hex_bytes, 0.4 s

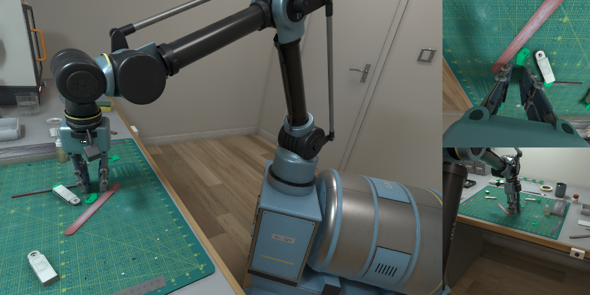R -260 343 494, -6 98 18, -95 0 -32, 25. Camera 371, 5 41 91, 99 -12 0

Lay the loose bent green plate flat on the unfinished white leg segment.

8958007F87E990C80ECB5
